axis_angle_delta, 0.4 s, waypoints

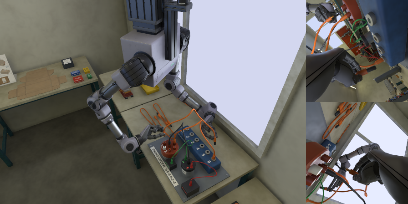R 108 -110 1025, 89 46 0, -46 88 10, 8, tips 13 41 124, 22 64 125, 5 64 126, -12 43 55, -28 40 51. L 379 28 1007, 82 -57 -9, 57 82 -2, 9, tips 14 -34 124, 21 -58 126, 5 -57 125, -12 -43 56, -28 -40 51. Base. Camera 558 -833 1983, -44 63 -64, 84 53 -6

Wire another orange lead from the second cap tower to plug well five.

right position: -0.2 0.0 -3.9; rotation: -0.01 0.13 -0.99 4.3; gripper: 0.0; thumb: 0.4 2.4 -1.0; index: -0.1 -1.3 -0.4; middle: 0.0 -1.2 -0.5; ring: 0.0 -0.1 0.1; little: 0.0 -0.1 0.1
left position: -1.5 -3.4 -3.1; rotation: 0.03 0.34 -0.94 9.4; gripper: 0.0; thumb: 0.3 -2.2 -0.8; index: -0.1 1.3 -0.5; middle: 0.0 1.0 -0.5; ring: 0.0 0.1 0.1; little: 0.0 0.0 0.0
base: 0.0 0.0 0.0
